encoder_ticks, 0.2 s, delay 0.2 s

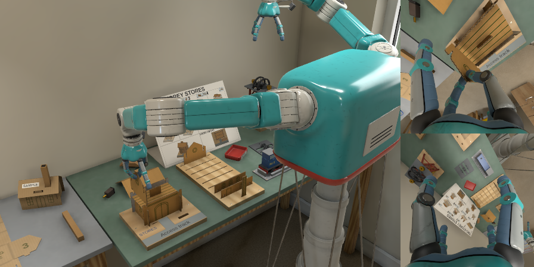R joints 105 46 -57 81 109 -116 -24, 446 -150 539, 0 0 -100, 0 100 0, 126, tips 0 -73 123, 72 0 123, 0 72 123, -72 0 123. L joints 65 89 -84 94 -83 67 -78, 418 519 198, 0 1 -100, -10 -100 -1, 0, tips 0 6 123, 79 0 121, 0 -6 123, -85 0 117. Torso joints 537. Base. Camera -550 1062 931, 67 -57 -47, -66 -75 -2
3243,2568,1399,2972,3288,732,1769,126,0,-73,123,72,0,123,0,72,123,-72,0,123,2786,3063,1096,3119,1109,2805,1158,0,0,6,123,79,0,121,0,-6,123,-85,0,117,537,0,0,2048

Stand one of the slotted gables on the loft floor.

3243,2568,1399,2972,3288,732,1769,126,0,-73,123,72,0,123,0,72,123,-72,0,123,2777,3053,1092,3114,1101,2795,1162,0,0,-3,117,79,0,121,0,7,115,-86,0,117,537,0,0,2048
